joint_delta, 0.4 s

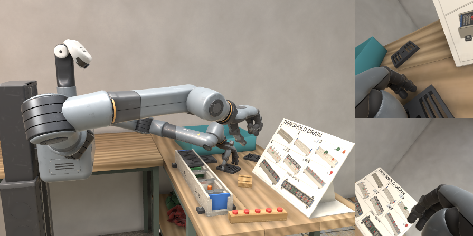R joints 52 116 -41 117 123 -24 -7, 588 -343 329, 45 22 -87, 79 37 50, 31, tips 17 23 124, 26 71 124, 6 70 124, -13 40 66. L joints 65 31 -63 62 34 -76 83, 761 177 24, 2 1 -100, -82 -58 -2, 91, tips 17 7 124, 28 -100 125, 6 -101 124, -13 -41 66. Torso joints 586. Base. Camera 199 -1109 565, 22 95 -21, 97 -22 0

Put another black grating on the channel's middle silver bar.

Rt500500500i499499500m500500500r500500500 L494495497494494508504499t500500500i500500500m500500500r500500500 B500500500
